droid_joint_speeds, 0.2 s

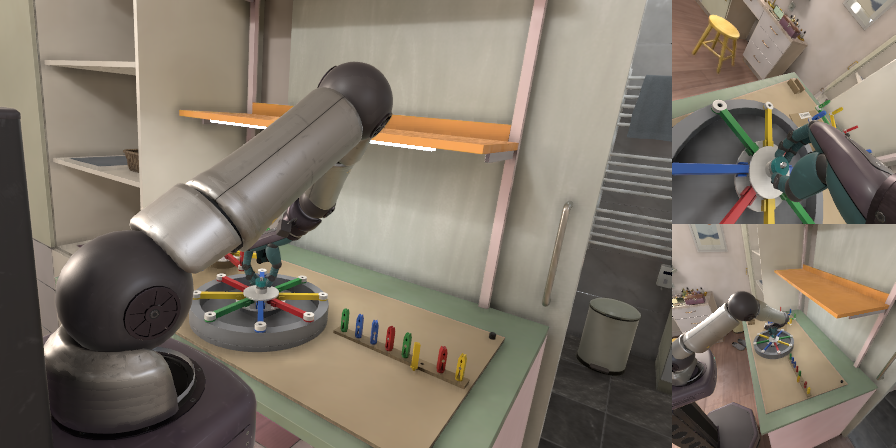R joints 15 57 42 84 7 45 -97, 550 221 96, 6 5 -100, -19 98 4, 19, tips 15 28 124, 24 61 125, 7 62 125, -10 43 56, -22 42 51. Torso joints 726. Base. Camera -179 -339 483, 86 45 -26, 48 -87 8

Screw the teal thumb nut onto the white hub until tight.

[-0.04, -0.44, -0.18, 0.83, 0.69, -1.63, 1.13, 0.96, -0.001, 0.004, -0.006, 0.000, 0.000, 0.000, 0.000, 0.000, 0.000, 0.001, 0.005, -0.001, 0.000, 0.000, 0.000, 0.000, 0.000, 0.000, 0.00]
